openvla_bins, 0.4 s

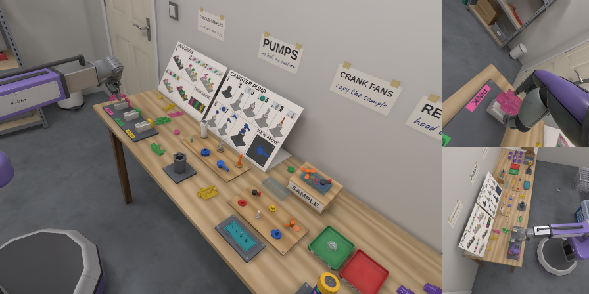R -528 -258 1293, 7 67 74, -67 -52 53, 24, tips 14 14 122, 15 74 123, 7 32 73, -8 29 66, -16 31 58. Base. Camera 745, 10 -77 -63

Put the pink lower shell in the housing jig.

126 138 136 127 129 133 25 128 128 128 128 128 128 128 128 128 128 128 128 128 128 128 128 128 128
